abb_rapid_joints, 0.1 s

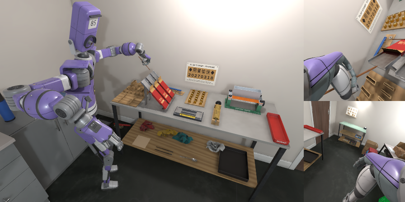R joints 94 136 -78 105 103 -55 14, 175 -617 371, 17 19 -97, 76 -65 1, 88, tips 15 -5 124, 24 98 126, 6 98 125, -10 40 66. L joints 87 61 -67 101 45 -99 55, 498 390 321, -17 24 -96, -86 -50 3, 0, tips 18 -37 106, 19 -51 108, 7 -45 63, -10 -43 56. Torso joints 522. Base. Camera 254 -1124 881, 17 83 -54, 98 -20 -1
T_ROB_R: MoveAbsJ [94.3,135.8,-78.4,105.4,102.7,-55.4,14.4], vmax, fine, tool0;
T_ROB_R: g_MoveTo 87.9;
T_ROB_R: Set_thumb [15.1,-4.7,124.3];
T_ROB_R: Set_index [23.8,98.0,125.6];
T_ROB_R: Set_middle [6.2,98.4,125.3];
T_ROB_R: Set_ring [-10.0,39.9,65.6];
T_ROB_L: MoveAbsJ [86.6,60.9,-66.7,100.6,45.2,-98.6,55.0], vmax, fine, tool0;
T_ROB_L: g_MoveTo 0.0;
T_ROB_L: Set_thumb [17.9,-36.7,105.8];
T_ROB_L: Set_index [19.2,-50.9,107.9];
T_ROB_L: Set_middle [6.8,-45.5,62.5];
T_ROB_L: Set_ring [-10.3,-43.0,55.8];
Set_torso [521.8];
Set_base [0.0,0.0,0.0];

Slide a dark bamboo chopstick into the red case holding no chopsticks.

T_ROB_R: MoveAbsJ [94.4,135.9,-78.3,105.3,103.0,-55.5,14.2], vmax, fine, tool0;
T_ROB_R: g_MoveTo 88.0;
T_ROB_R: Set_thumb [15.2,-4.9,124.3];
T_ROB_R: Set_index [23.7,98.6,125.6];
T_ROB_R: Set_middle [6.2,98.6,125.3];
T_ROB_R: Set_ring [-10.0,40.0,65.5];
T_ROB_L: MoveAbsJ [90.1,45.3,-71.7,86.1,39.7,-112.2,61.6], vmax, fine, tool0;
T_ROB_L: Set_thumb [18.5,-42.1,103.1];
T_ROB_L: Set_index [20.1,-45.8,104.7];
T_ROB_L: Set_middle [6.8,-45.6,62.6];
T_ROB_L: Set_ring [-10.3,-43.0,55.7];
Set_base [-0.1,0.1,0.0];
